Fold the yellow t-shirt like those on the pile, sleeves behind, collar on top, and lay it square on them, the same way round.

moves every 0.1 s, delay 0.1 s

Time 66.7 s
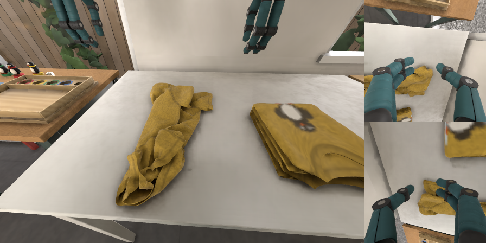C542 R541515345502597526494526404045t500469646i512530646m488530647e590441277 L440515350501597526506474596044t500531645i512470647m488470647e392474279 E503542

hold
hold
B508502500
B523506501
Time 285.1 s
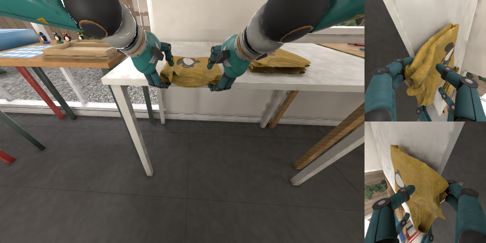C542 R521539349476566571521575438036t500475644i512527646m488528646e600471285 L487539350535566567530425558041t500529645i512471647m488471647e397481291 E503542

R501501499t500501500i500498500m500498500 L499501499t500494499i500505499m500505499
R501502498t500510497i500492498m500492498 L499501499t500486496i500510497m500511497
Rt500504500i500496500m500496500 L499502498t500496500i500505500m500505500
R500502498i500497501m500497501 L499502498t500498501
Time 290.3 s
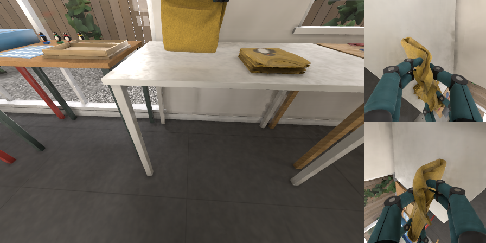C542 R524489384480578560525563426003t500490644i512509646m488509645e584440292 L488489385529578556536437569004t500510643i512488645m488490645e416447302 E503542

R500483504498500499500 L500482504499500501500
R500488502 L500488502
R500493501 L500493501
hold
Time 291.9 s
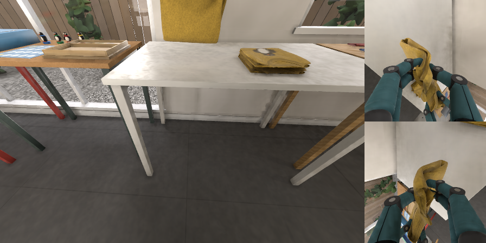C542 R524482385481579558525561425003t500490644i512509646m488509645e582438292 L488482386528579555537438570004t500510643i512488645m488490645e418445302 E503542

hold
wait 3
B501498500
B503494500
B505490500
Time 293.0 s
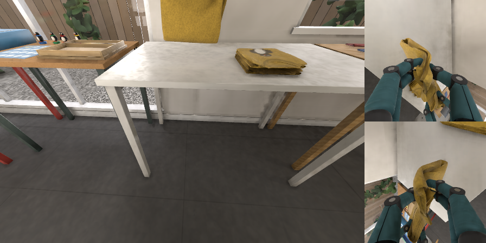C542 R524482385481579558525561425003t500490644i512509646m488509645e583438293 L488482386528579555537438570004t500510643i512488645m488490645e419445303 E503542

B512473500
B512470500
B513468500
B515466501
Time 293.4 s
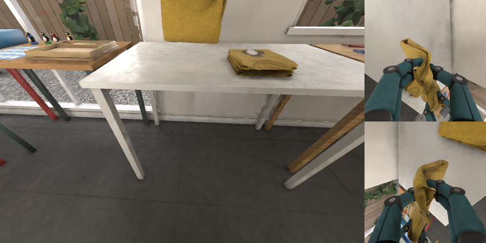C542 R524482385481579558525561425003t500490644i512509646m488509645e584438293 L488482386528579555537438570004t500510643i512488645m488490645e420445303 E503542

B516464501
B516463501
B516462500
B517462500
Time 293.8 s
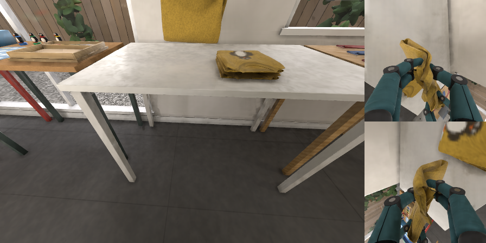C542 R524482385481579558525561425003t500490644i512509646m488509645e584438293 L488482386528579555537438570004t500510643i512488645m488490645e420445303 E503542

B517462500
B516461501
B516462501
B516463501
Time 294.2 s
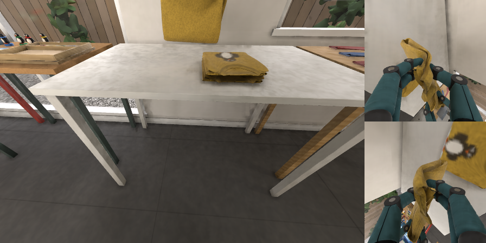C542 R524482385481579558525561425003t500490644i512509646m488509645e584438293 L488482386528579555537438570004t500510643i512488645m488490645e420445303 E503542

B515465500
B514467500
B514469500
B513471501
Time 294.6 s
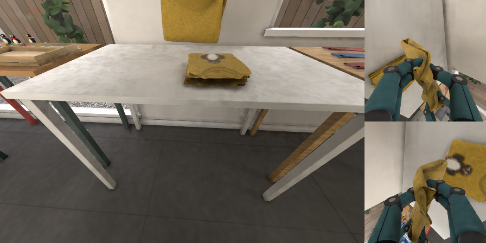C542 R525482385480579558525561425003t500490644i512509646m488509645e582438292 L488482386528579555537438570004t500510643i512488645m488490645e418445302 E503542

B511474501
B510477500
B508480500
B507484500
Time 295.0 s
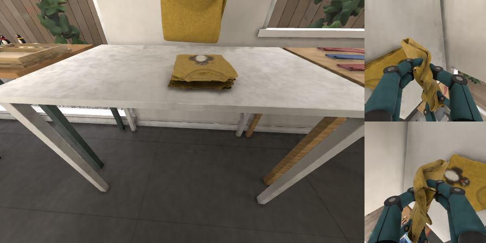C542 R524482385480579558525561425003t500490644i512509646m488509645e583438292 L488482386528579555537438570004t500510643i512488645m488490645e419445302 E503542

B505488500
B504491500
hold
hold
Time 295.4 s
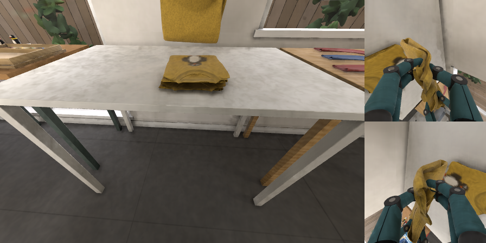C542 R524482385480579558525561425003t500490644i512509646m488509645e582438292 L488482386528579555537438570004t500510643i512488645m488490645e418445302 E503542

hold
hold
hold
hold
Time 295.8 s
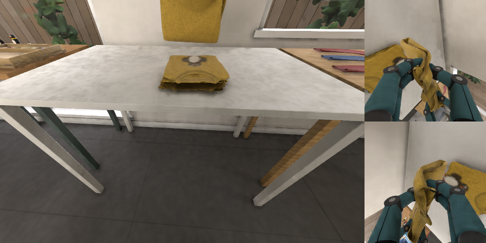C542 R524482385481579558525561425003t500490644i512509646m488509645e582438292 L488482386528579555537438570004t500510643i512488645m488490645e418445302 E503542

hold
hold
hold
hold
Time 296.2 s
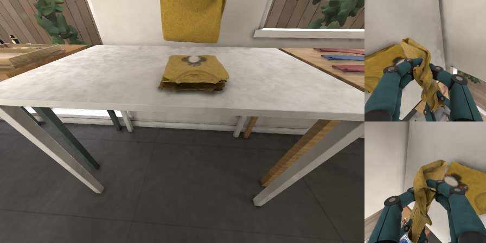C542 R524482385481579558525561425003t500490644i512509646m488509645e582438292 L488482386528579555537438570004t500510643i512488645m488490645e418445302 E503542

hold
hold
hold
R501503500 L501503499
R502506499 L503507499
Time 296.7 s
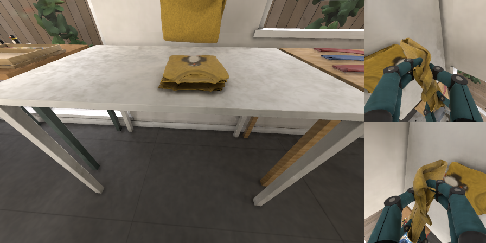C542 R524482385481579558525561425003t500490644i512509646m488509645e582438292 L488482386528579555537438570004t500510643i512488645m488490645e418445302 E503542

R504510498 L504511498
R505512498 L504513497500499500500
R504514498500499500500 L503515497
R503514498 L503515497
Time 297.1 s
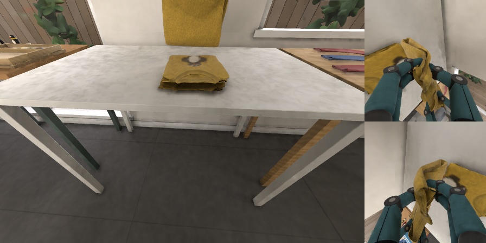C542 R526486385480579558525561425003t500490644i512509646m488509645e584440292 L489487385528579555536438570004t500510643i512488645m488490645e418447302 E503542

R503515497 L502515496
R501515495 L501514495
R500513492501500500500 L500513492
R500511489 L499511490500500499500
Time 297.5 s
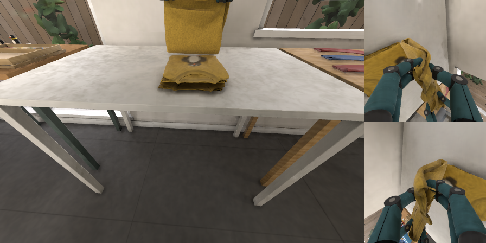C542 R527492383480579558526561425003t500490644i512509646m488509645e586442292 L490493384528579555536438570004t500510643i512488645m488490645e417449302 E503542

R499508487 L499509487
R499506486501500500500 L499507485
R499506485 L499506485501500500500
R499507485501500501500 L499507486
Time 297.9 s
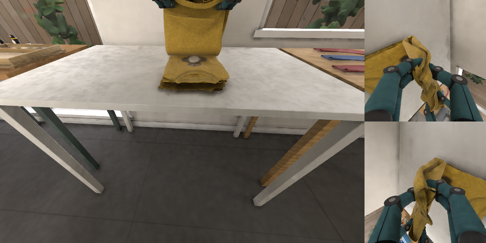C542 R526496377480578559526563427003t500490644i512509646m488509645e591442289 L490497378529578556535438570004t500510643i512488645m488490645e412451301 E503542

R500508486 L499508487501500500500
R499509487 L499509487
R499509488501500500500 L499509487501500499500
R499509488 L499509487
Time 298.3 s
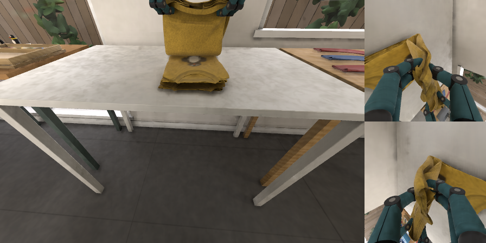C542 R526500371479577560525564427003t500490644i512509646m488509645e594443288 L490501372529577557535436569004t500510643i512488645m488490645e408453300 E503542

R499510487501500500500 L499510488
R500510488501500501500 L499510488501500500500
R500510488501500501500e507501496 L499511488
R499511488 L499511489501500499500
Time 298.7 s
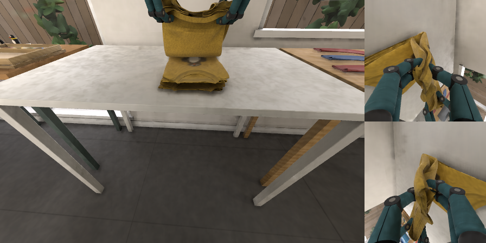C542 R526504366479576562525565428003t500490644i512509646m488509645e597444286 L489505366529576558534435568004t500510643i512489645m488490645e405455298 E503542

R499511488501500500500 L499511489
R500512489 L499512489501500500500
R500511490501500500500 L500512489501500500500e496503498
R499512490 L500512490
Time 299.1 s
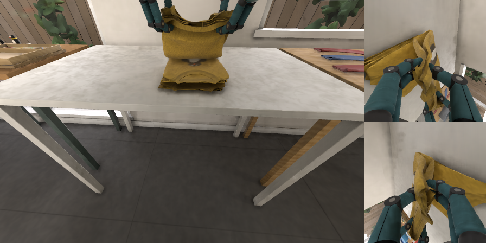C542 R526509361479575563525566429003t500490644i512509646m488509645e599446285 L489510362530575559534434567004t500510643i512489645m488490645e402457297 E503542

R499513489501500500500 L499512490501500500500
R499512490501500501500 L499513490501500500500
R499512490501500501500 L499513490501500499500
R499512490 L499513490
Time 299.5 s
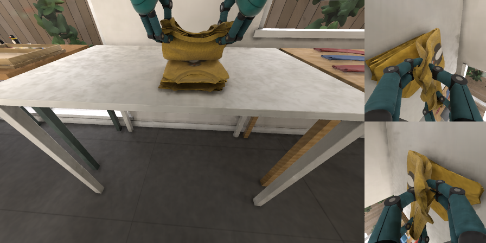C542 R525514357478574564524567430003t500490644i512509646m488509645e601450285 L489515357530574560533433566004t500510643i512489645m488490645e401461296 E503542

R500513490501500500500 L499513490501500500500
R500512490 L500512490501500500500
R500513490501500500500e502506499 L500513490
R499512490 L499513490501500499500
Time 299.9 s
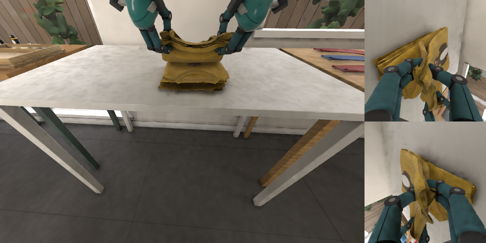C542 R525520352478573565524568431003t500490644i512509645m488509645e602454284 L488521353531573561533432565004t500510643i512489645m488490645e399464295 E503542

R499512490 L499513490
R499513490501500500500 L499512491
R499510493 L500510493
R500508495 L500507494
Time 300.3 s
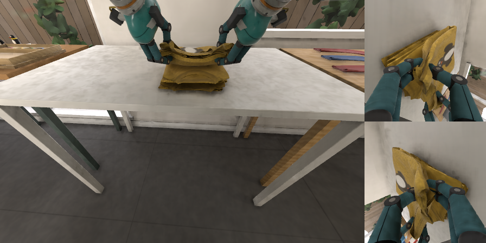C542 R525525348478572566524569432003t500490644i512509645m488509645e603458284 L488526349531572562532431565004t500510643i512489645m488490645e398469294 E503542

R500503497 L500504497501500500500
hold
R500500500 L500500500
hold
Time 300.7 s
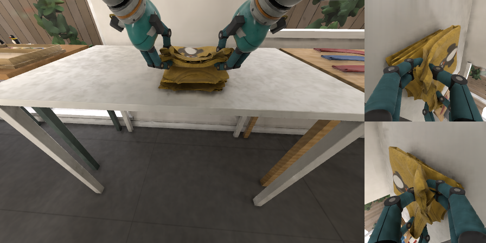C542 R525526347478572566524570432003t500490644i512509645m488509645e603458284 L488528348531572562532430564004t500510643i512489645m488490645e398470294 E503542

hold
hold
R500501498 L500501499
R500502497 L500502498
R500503496 L500503498
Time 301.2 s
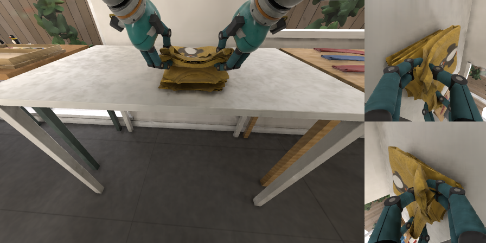C542 R524527347478572566524569432003t500490644i512509646m488509645e603459284 L488528347531572562532430564004t500510643i512489645m488490645e398470294 E503542

R500503496 L500503498e500498501
R501503497 L500503498
R501502497 L500502498
R500502497 L500502498
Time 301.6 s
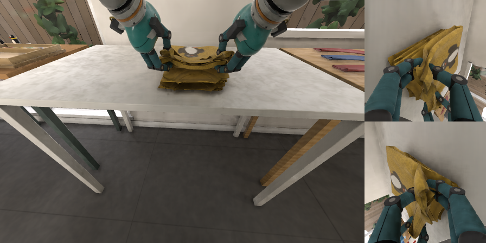C542 R525528345478572566524570432003t500489644i512509646m488509645e604459283 L488529347531572562532430564004t500510643i512489645m488490645e398469294 E503542

R500502496 L500503498
L500502498
hold
hold
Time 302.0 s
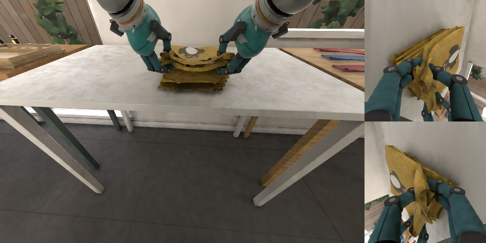C542 R525528344478572566524570432003t500489644i512509646m488509645e604460283 L488530346531572562532430564004t500510643i512489645m488489645e398470294 E503542

R500501500
hold
R500500500
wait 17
R500500498
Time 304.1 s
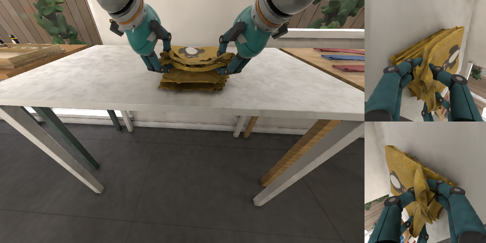C542 R525528344478572566524569432003t500489644i512509646m488509645e604460283 L488530346531572562532430564004t500510643i512489645m488489645e398470294 E503542

R500500497t500522488 Lt500482491
R500499498t500516492i500488495m500489496 L500499501t500487494i500511496m500510496
R499499500t500503498i500499499m500499499 Lt500501500i500500499m500499500
R499498501t500494501i500506501m500506501e499496501 L501498501t500509502i500493501m500492501
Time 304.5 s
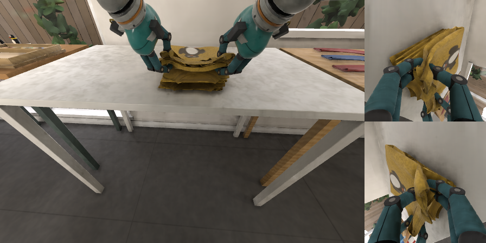C542 R525528344478572566524569432004t500489645i512510646m488510645e604460283 L488529346531572562532430564005t500510643i512488645m488489645e398470294 E503542

R499498501t500494501i500507501m500507501e499495501 L501498501t500510503i500492502m500492502
R499498501t500491501i500510501m500510501 L501498502t500513503i500489502m500489502
R500498501i500506501m500506501 L501498502t500507501i500494501m500494501
R500498501t500494500i500505500m500505500 L501498501t500505500i500495500m500495500
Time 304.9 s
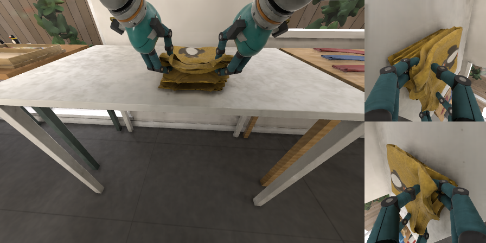C542 R524527344478572566524569432021t500481646i512519647m488519647e604459284 L488529347531572562532430564027t500523646i512479647m488479647e398469294 E503542

R499498502i500503500m500503500 L501498501
Rt500497500i500504500m500504500 L501498501t500503500i500497500m500497500
R499498501t500497500i500504500m500504500 L501498502t500503500i500496500m500496500
R500498501t500496500i500504500m500504500 Lt500504500i500496500m500496500
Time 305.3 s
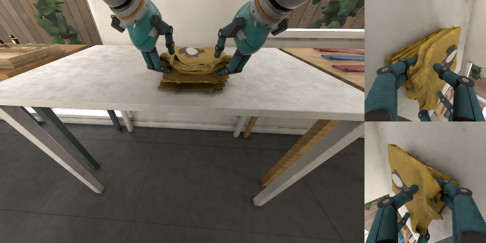C542 R524527345478572566524569432029t500477646i512522647m488523647e603458284 L489528347531572562532430564033t500526646i512475647m488475647e399469295 E503542

R499498501i500503500m500503500 L501499501
R499498501t500496500i500504500m500504500 L501498501t500504500i500496500m500496500
R499498502t500496500i500504500 L500498502
R500498502t500496500i500504500m500504500 L500498502t500504500i500496500m500496500
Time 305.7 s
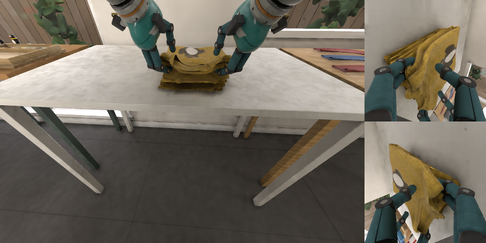C542 R524526345478572566524569432038t500472646i512527647m488527647e603458284 L489527348531572562532430564042t500530646i512471647m488471647e399469295 E503542

R499498501t500497500i500503500m500503500 L501498501t500503500i500497500m500497500
R499498501t500496500i500504500m500504500 L501498501t500504500i500496500m500496500
R499498501
R500499499 L500499499
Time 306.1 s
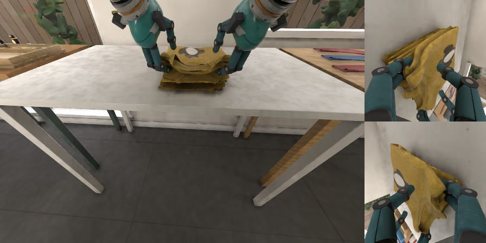C542 R523525346478572566524569432046t500468646i512531647m488531647e603457284 L489526348531572562532430564049t500534646i512467647m488467647e399468295 E503542

R501499496 L499499497
R501500494 L498500494
R501500493 L497500493
R502500492 L497500492
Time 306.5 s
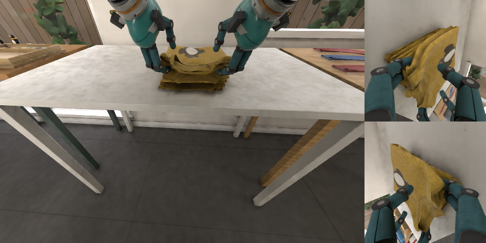C542 R524525343478572566524569432048t500467646i512532647m488531647e604458283 L489526346531572562532430564051t500534646i512467647m488466647e398468295 E503542

R503499491 L497500492
R502500491 L497500492
R502500492 L498499492
R502500492 L497500492
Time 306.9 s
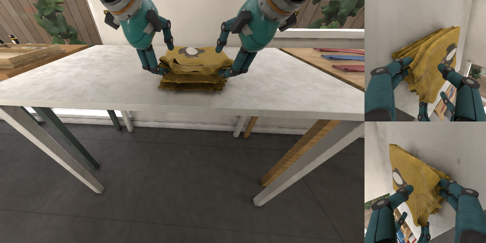C542 R525525340478572566524570432048t500467646i512532647m488531647e606458282 L487526343531572562532430564051t500534646i512467647m488466647e396469293 E503542

R502500492e502497498 L497500492
R502500492 L497500493
R502499492 L497500492
R503500492 L497500492
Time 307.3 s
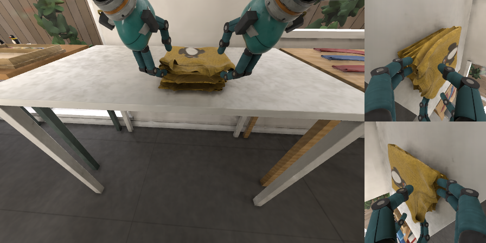C542 R526525336478572566524570432048t500467646i512532647m488531647e607457281 L486526339531572562532430564051t500534646i512467647m488466647e395469292 E503542

R503499492 L497499493
R503500492 L496500493e496496498
R502500492 L496500492
R503499492 L496499492
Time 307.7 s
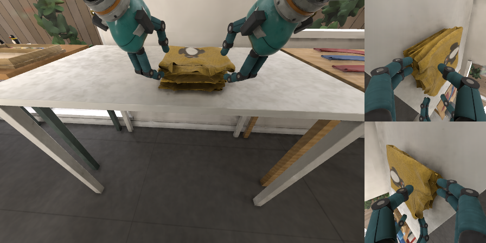C542 R527525333478572566524569432048t500467646i512532647m488531647e608457280 L484526337531572562532430564051t500534646i512467647m488466647e393468291 E503542

R503499493 L496500493
R502500494 L497500494
R501500496 L498500496
R501500498
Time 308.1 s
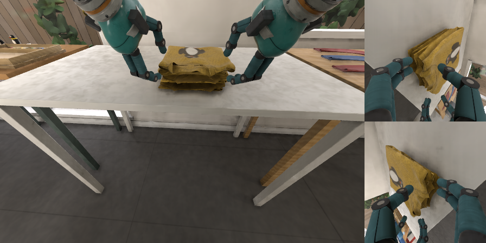C542 R528524330478572566524570432048t500467646i512532647m488531647e610457278 L483526334531572562532430564051t500534646i512467647m488466647e391468290 E503542

hold
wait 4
L500499499
hold
hold
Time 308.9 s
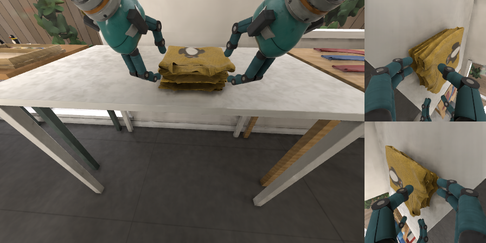C542 R528524330478572566524569432048t500467646i512532647m488531647e610457278 L483525333531572562532430564051t500534646i512467647m488466647e391468290 E503542

hold
R500499499 L500497499
R500498497 L500493497
R501497496 L500487496
R502496495 L500484496
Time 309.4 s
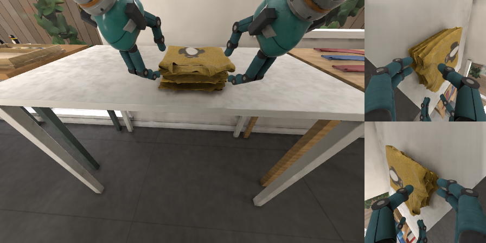C542 R528524329478572566524569432048t500467646i512532647m488531647e611457278 L483522332531572562532430564051t500534646i512467647m488466647e391466290 E503542

R503494494 L502483497
R503493492499500500500 L504484499
R503494493498500500500e503491497 L507486503e506489505
R503494494498501500500e502490498 L509489507
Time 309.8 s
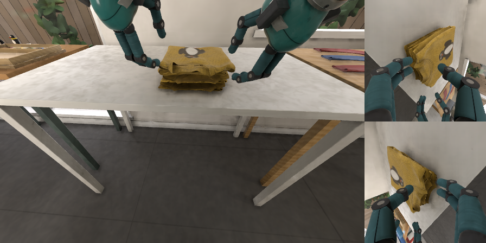C542 R529521326478573565524569431048t500467646i512532647m488531647e612455276 L485516332531572562532430564051t500534646i512467647m488466647e392462291 E503542

R502494494498501500500 L511491511
R502494494498501500500 L512493513
R503493494498500499500 L511496513
R504493494497500499500 L512498513
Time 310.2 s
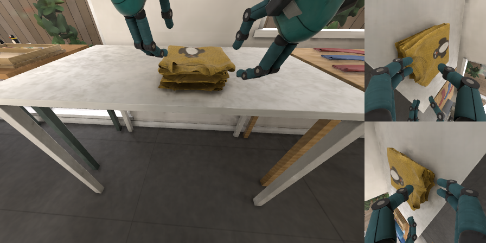C542 R530518323479575563523566429048t500467646i512532647m488531647e613451275 L489512337531572562532430564051t500534646i512467647m488466647e397461294 E503542

R504492493497500499500 L512501513
R504491493497500499500 L511505512
R505490492496500499500 L507510509
R505489492495500499500 L503514505
